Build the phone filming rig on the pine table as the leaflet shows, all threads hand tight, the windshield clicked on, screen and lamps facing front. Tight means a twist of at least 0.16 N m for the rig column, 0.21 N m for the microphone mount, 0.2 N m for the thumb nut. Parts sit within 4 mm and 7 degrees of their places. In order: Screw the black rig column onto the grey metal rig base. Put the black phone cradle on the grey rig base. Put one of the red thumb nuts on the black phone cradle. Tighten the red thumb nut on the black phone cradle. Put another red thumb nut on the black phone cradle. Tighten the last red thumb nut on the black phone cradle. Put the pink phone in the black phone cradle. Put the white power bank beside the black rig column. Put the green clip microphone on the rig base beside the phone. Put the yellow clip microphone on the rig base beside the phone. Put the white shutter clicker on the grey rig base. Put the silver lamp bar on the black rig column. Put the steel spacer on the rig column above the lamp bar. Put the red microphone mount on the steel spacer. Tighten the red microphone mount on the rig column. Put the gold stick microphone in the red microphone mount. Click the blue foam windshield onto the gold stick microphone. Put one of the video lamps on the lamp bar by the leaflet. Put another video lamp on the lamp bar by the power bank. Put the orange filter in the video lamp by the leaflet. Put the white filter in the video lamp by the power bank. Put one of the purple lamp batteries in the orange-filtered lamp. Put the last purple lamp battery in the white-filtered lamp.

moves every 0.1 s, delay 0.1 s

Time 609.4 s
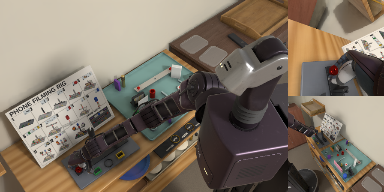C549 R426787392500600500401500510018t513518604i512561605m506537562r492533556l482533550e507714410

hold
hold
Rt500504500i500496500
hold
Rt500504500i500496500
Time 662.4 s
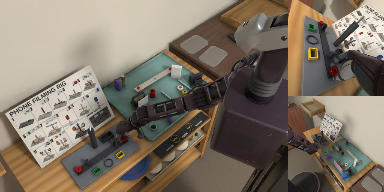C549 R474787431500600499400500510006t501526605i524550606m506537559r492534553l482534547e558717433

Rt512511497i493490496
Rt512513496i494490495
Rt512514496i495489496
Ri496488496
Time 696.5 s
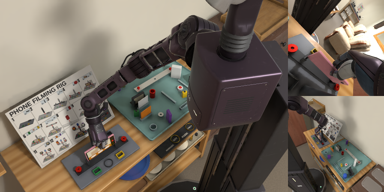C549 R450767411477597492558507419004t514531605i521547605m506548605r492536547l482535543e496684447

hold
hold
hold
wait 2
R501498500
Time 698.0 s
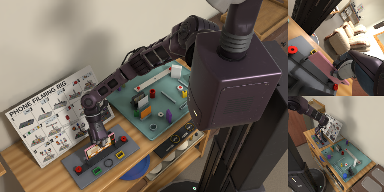C549 R450764412477597492558507419004t514531605i521547605m506548605r492536547l482535543e497683449

R500500498501498501500
R500501498501498502500
R501502498
R501504499
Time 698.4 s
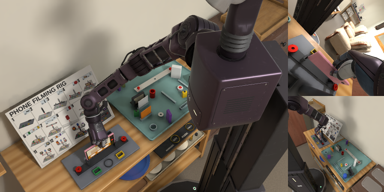C549 R450764411476597492560509420004t514531605i521547605m506548605r492536547l482535543e496683449

R501504500
R501504500
R501504499
R501504499
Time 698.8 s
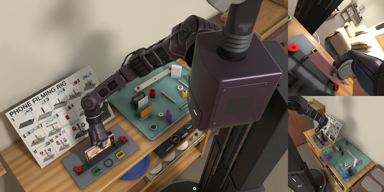C549 R450766412476597492560509420004t514531605i521547605m506548605r492536547l482535543e496684448

hold
R501499499
hold
hold
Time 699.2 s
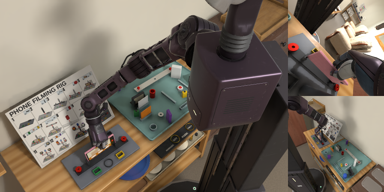C549 R450767411476597492560509420003t513531605i521547605m506548605r492536547l482535543e496684447

R501499500
hold
hold
hold
R502500500499499502500
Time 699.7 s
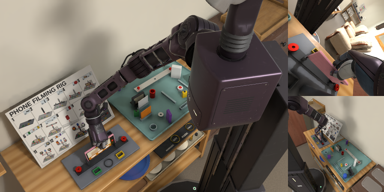C549 R450767411476597492560509420003t513531605i521547605m506548605r492536547l482535543e496684447

R503501501498498504500
R503502502498499504500
R503504501
R501499500500500500500
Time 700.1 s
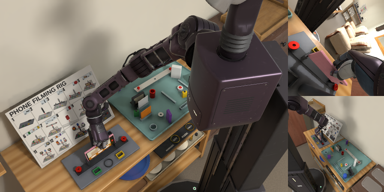C549 R450767411472595490561509421003t513531605i520547605m506548605r492536547l482535543e497684448

R502498500
hold
hold
hold
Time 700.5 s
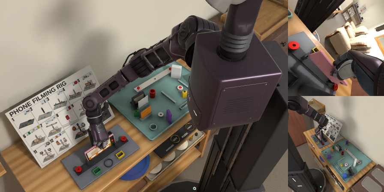C549 R450767411472595490561509421003t513531605i520547605m506548605r492536547l482535543e498684448

hold
R502497500
R502495501
R502492500
R501491499
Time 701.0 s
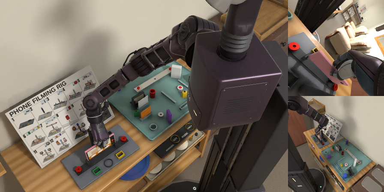C549 R451766412472596490561509421003t514531605i521547605m506547605r492536547l482535543e498684449

hold
R500497499
hold
hold
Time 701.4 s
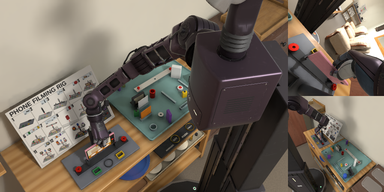C549 R451764412472596490561509421003t514531605i521547605m506548605r492536547l482535543e498683451

hold
hold
R501499498501500501500
R501500498502500502500
R501502498502500501500
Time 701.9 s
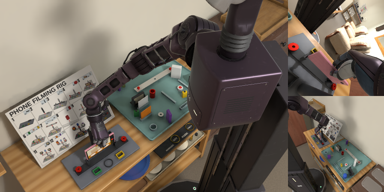C549 R450764411471595490561510421003t514531605i521547605m506548605r492536547l482535543e498683451

R501504499
R500504499
R500504499
R501504499
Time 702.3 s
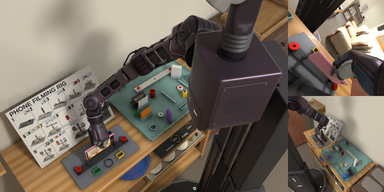C549 R450766411471595492561512421003t514531605i521547605m506548605r492536547l482535543e498684450

R501504499
hold
Rt503519492i497490496m499493497
hold
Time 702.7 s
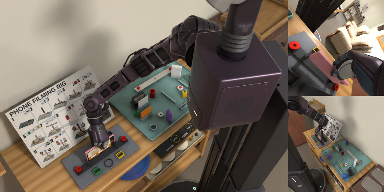C549 R450767411471595492561511421003t514531605i521547605m506548605r492536547l482535543e498685448

hold
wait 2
R501500499500500499500
R501502500
R501504499
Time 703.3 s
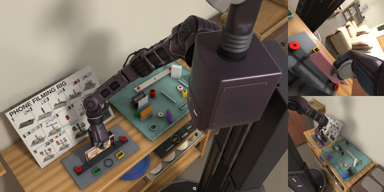C549 R450767412471595492561511421003t513532605i519548605m506548605r492536547l482535543e498685448

R501504499
R501504499
R501504500
R501505499
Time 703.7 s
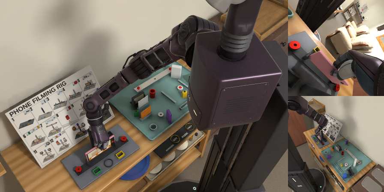C549 R450769412472596492561511421003t513532605i519548605m506548605r492536547l482535543e497685446

R500505499
R500505499
R501504499
R501504500
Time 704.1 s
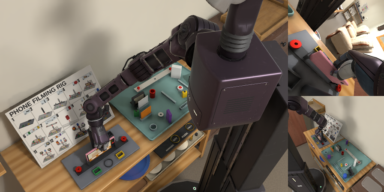C549 R450771411472596491561511421003t513532605i519548605m506548605r492536547l482535543e497686444

R501504499
R501504499t502518493m498492496
R501504499
R500505500
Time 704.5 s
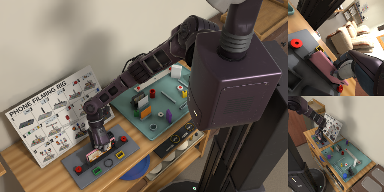C549 R450773411472596491561511421003t513532605i519548605m506548605r492536547l482535543e496687442

R500503499
hold
R501499499
hold
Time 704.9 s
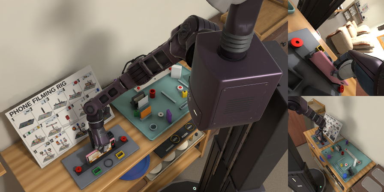C549 R450775412472596492561511421003t512532605i519548605m504548605r492536547l482535543e495687440

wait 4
Rt502511496i499494498m500495498
Rt500502500i500499500m500499500
Rt500498500i500502500m500502500
Rt500497500i500504500m500504500
Rt500492500i500508500m500508500r500499501l500500501
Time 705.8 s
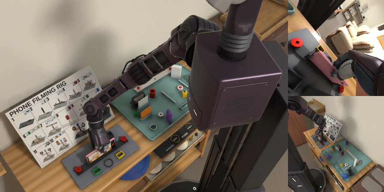C549 R450774412472596492561511421006t512530605i519549606m504549605r492536547l482535543e496687441

Rt500490499i500508500m500509500r500499504l501498502
Rt500493500m501505500r500499503l500498504
Rr500499506l500499503
Rl500500502
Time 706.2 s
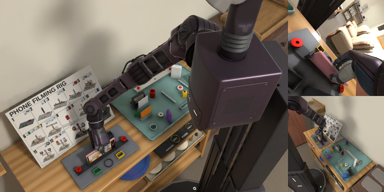C549 R450774412472596492561511421023t512521604i519557606m505558605r492535550l482533545e496687441

Rl500500501
R500495499r500500502l500500501
R500483499l500500501
R501474500500502499500l500500501
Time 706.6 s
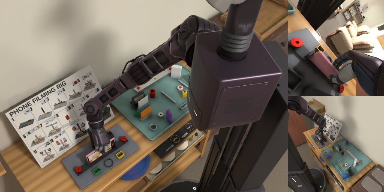C549 R450774411472596492561511421025t512520605i519558606m505557605r492534555l482533547e496687441

R502476500499509498500l500500501
R502482499498516498500l501500502
R501486499497519498500
R501488499497519498500
